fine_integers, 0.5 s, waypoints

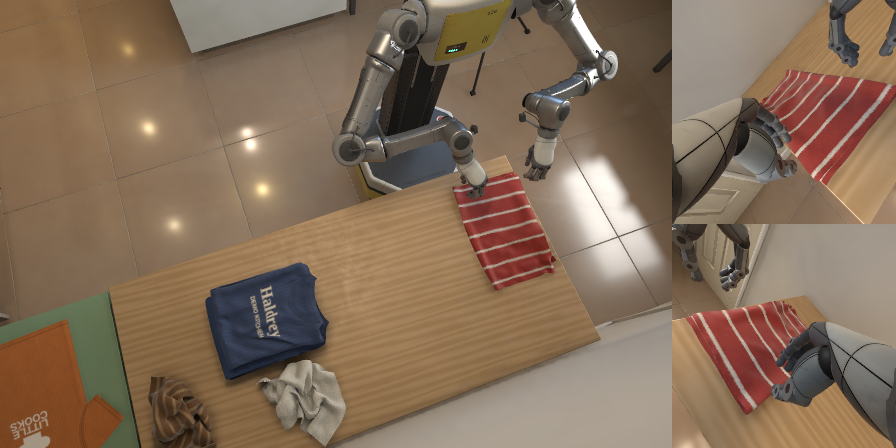R 509 -98 913, 0 -1 -100, 93 38 0, 28, tips 15 29 134, 25 73 136, 7 73 135, -11 73 131. L 519 120 912, 0 0 -100, -93 37 0, 28, tips 15 -28 134, 25 -73 135, 7 -73 135, -11 -73 131. Base. Camera 1001 -757 2459, -31 11 -94, 33 94 0
50875,-9792,91286,17494,26068,-77,2829,1490,2851,13444,2499,7283,13597,669,7317,13538,-1132,7324,13138,51896,11968,91154,-17588,25992,20,2830,1488,-2835,13443,2470,-7267,13528,672,-7304,13485,-1140,-7301,13127,0,0,0

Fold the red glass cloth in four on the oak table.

49885,-9140,87288,17776,25907,-37,3003,1491,2751,13444,2499,7383,13597,673,7344,13530,-1133,7394,13137,50700,10792,87162,-17863,25822,33,3004,1488,-2735,13443,2470,-7367,13528,672,-7403,13484,-1140,-7401,13127,-1,0,0
